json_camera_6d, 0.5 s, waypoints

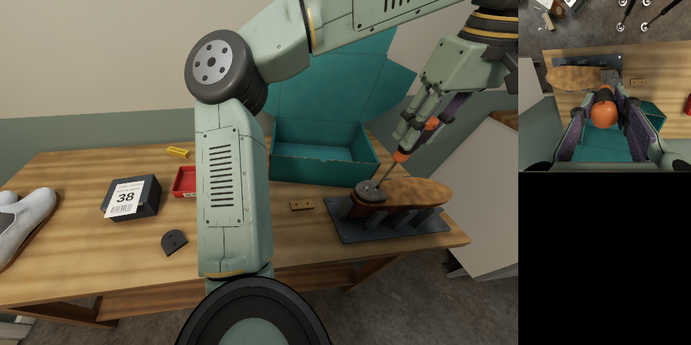R 291 -69 344, 2 67 74, -100 6 -2, 32. Base. Head -4 46. Camera 499, 0 -69 -72
{"arm": {"position": [0.291, -0.069, 0.344], "rotation": [0.060, 0.739, -0.671, -0.998, 0.059, -0.024], "gripper": 0.032}, "base": [0.000, 0.000, 0.000], "head": [-0.068, 0.804]}

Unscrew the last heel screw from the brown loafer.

{"arm": {"position": [0.292, -0.071, 0.347], "rotation": [0.943, 0.235, -0.237, -0.333, 0.700, -0.632], "gripper": 0.023}, "base": [0.000, 0.000, 0.000], "head": [-0.071, 0.802]}
